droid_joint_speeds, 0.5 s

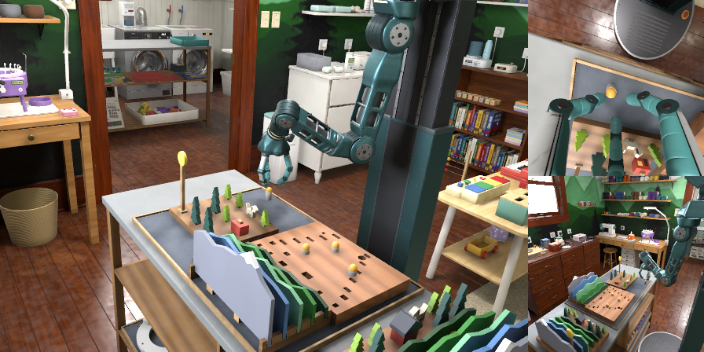R joints 19 2 120 -42 -110 -116, 338 -159 84, 1 1 -100, 22 98 1, 38, tips 0 -27 152, 23 13 152, -24 14 152. Torso joints 692. Base. Camera 1149 875 645, -56 -74 -39, -81 58 6

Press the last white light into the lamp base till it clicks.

[0.06, -0.01, -0.07, 0.02, 0.06, 0.05, 0.74, 0.000, 0.000, 0.000, 0.000, 0.000, 0.000, 0.000, 0.000, 0.000, 0.000, 0.000, 0.000, 0.000]
